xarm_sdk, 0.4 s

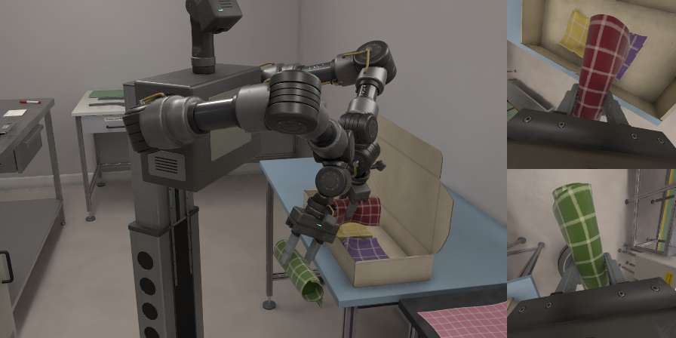R 407 -183 176, -28 -33 -90, -62 -65 44, 45. L 409 174 176, -28 34 -90, 65 -62 -44, 45. Base. Camera 814 -1137 776, -45 83 -34, 88 47 -1
right.set_servo_cartesian([407.1, -182.6, 175.6, 154.2, -1.3, -43.1])
right.set_gripper_position(345)
left.set_servo_cartesian([409.4, 173.5, 175.9, -154.1, -2.5, 44.8])
left.set_gripper_position(345)
base.move(0.0, 0.0, 0.0)

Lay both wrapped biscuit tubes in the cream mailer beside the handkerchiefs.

right.set_servo_cartesian([407.1, -182.0, 176.0, 154.1, -1.3, -43.1])
right.set_gripper_position(310)
left.set_servo_cartesian([409.3, 174.1, 176.1, -154.1, -2.5, 44.8])
left.set_gripper_position(307)
base.move(0.0, 0.0, 2.2)
